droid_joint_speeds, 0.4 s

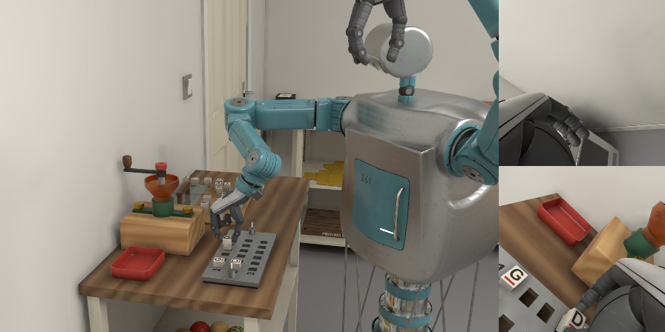R joints 98 36 -104 117 56 -95 123, 479 -176 902, -6 6 -100, 77 -64 -8, 10, tips 15 29 124, 16 63 126, 7 45 63. L joints 147 41 -74 69 -90 115 -150, 451 300 1406, 0 0 -100, -100 0 0, 45, tips 15 -17 124, 21 -77 125, 4 -77 125. Torso joints 279. Base. Camera 985 899 1471, -45 -84 -30, -89 47 1

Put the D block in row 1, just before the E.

[-0.03, -0.01, -0.01, -0.01, -0.03, 0.01, 0.01, 1.00, 0.000, 0.000, 0.000, 0.000, 0.000, 0.000, 0.000, 0.000, 0.000, 0.00, 0.00, 0.00, 0.00, 0.00, 0.00, 0.00, 0.53, 0.000, 0.000, 0.000, 0.000, 0.000, 0.000, 0.000, 0.000, 0.000, 0.000, 0.000, 0.000, 0.000]
